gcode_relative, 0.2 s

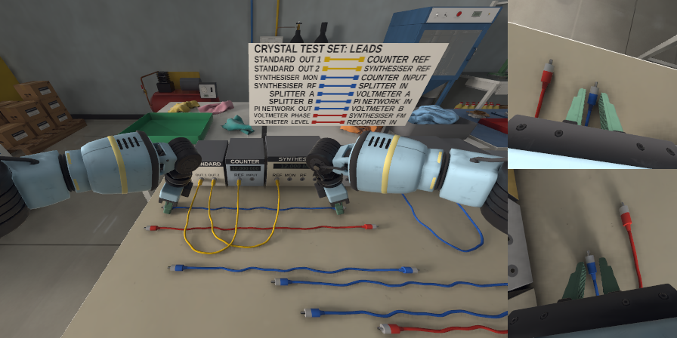R 605 -265 15, 0 -42 -91, -100 1 0, 24. L 608 266 15, 0 42 -91, 100 2 1, 24. Base. Head 0 37. Camera 224 0 446, 80 0 -60, 0 -100 0

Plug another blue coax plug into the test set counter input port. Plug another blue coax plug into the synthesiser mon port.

T1 G91 G1 X0.0 Y0.0 Z0.0 A-0.1 B-0.2 C0.0 S0.0
T2 G91 G1 X0.3 Y0.3 Z-0.2 A0.1 B0.3 C0.1 S0.0
